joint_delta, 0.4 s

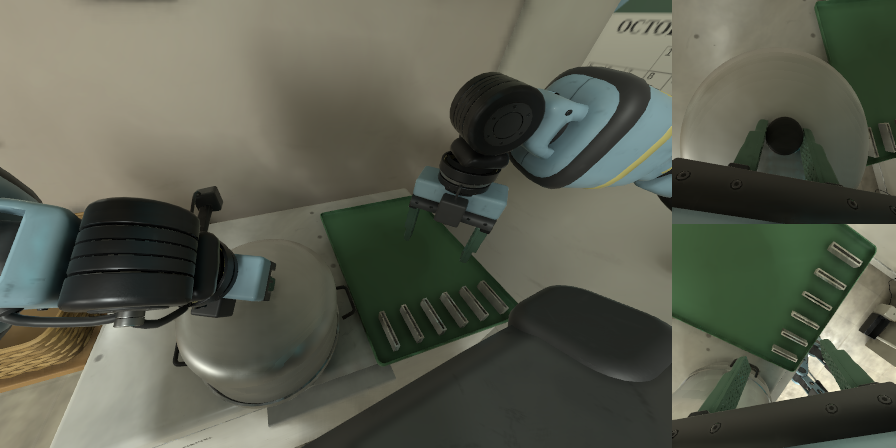R joints 127 71 -84 132 106 -100 119, 352 -301 207, 0 0 -100, -82 -57 0, 84. L joints 143 21 -108 126 -101 61 79, 418 -1 183, 41 -25 -88, -52 -86 0, 39. Torso joints 433. Base. Camera 176 -34 499, 67 -30 -68, -41 -91 0

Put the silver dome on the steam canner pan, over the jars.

L495498497503488502508462 B500500500
